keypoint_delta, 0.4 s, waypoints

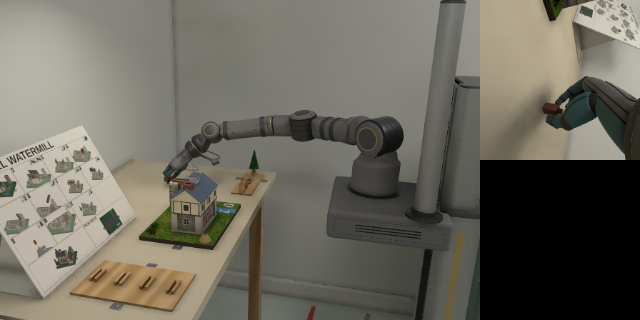R -236 541 1513, -47 80 38, -63 0 -77, 12, tips 13 22 105, 13 57 105, 5 36 63. Base. Camera 566, 0 30 95, 100 -1 0

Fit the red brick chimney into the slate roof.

R500500500494500492506500508t499507500i500492500m500500500 B500500500
